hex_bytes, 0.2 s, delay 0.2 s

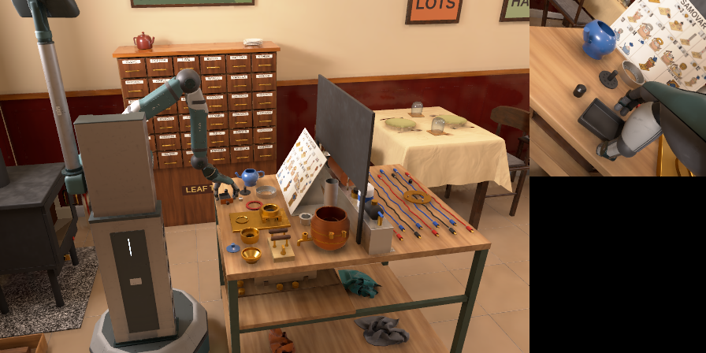R -193 949 1770, -1 100 2, 96 0 29, 64, tips 15 7 125, 21 86 125, 4 86 125. Base. Camera 974, 0 43 90, 100 1 0

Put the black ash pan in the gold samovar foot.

7FD80580C800800800567800800800800800800800800800800800800
